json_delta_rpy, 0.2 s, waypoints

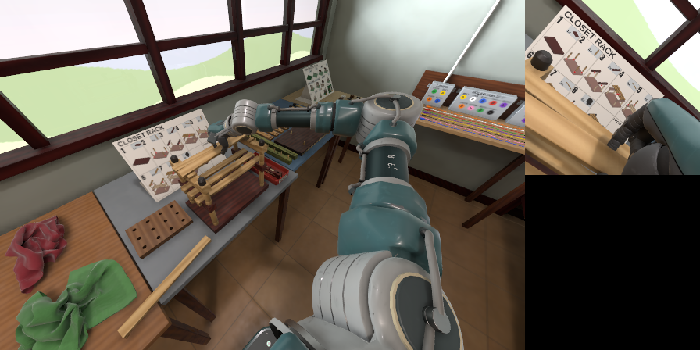R 618 -304 280, 24 -1 -97, 96 13 24, 13, tips 14 27 124, 15 67 125, 6 45 63, -10 43 56, -22 42 51. Base. Camera 114 -60 670, 53 -48 -70, -67 -74 0

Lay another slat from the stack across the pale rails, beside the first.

{"arm": {"position": {"x": -0.9, "y": -1.6, "z": -3.7}, "rotation": {"roll": 1.1, "pitch": 0.1, "yaw": 0.0}, "grip": 0.00, "thumb": {"thumb_x": 1.7, "thumb_y": 14.0, "thumb_z": -3.8}, "index": {"index_x": 1.9, "index_y": -13.7, "index_z": -3.8}, "middle": {"middle_x": 0.0, "middle_y": 0.1, "middle_z": 0.0}, "ring": {"ring_x": -0.4, "ring_y": -0.4, "ring_z": -0.5}, "little": {"little_x": 0.7, "little_y": -0.9, "little_z": 0.7}}, "base": {"forward": 0.0, "left": -0.2, "turn_left": 0.0}}
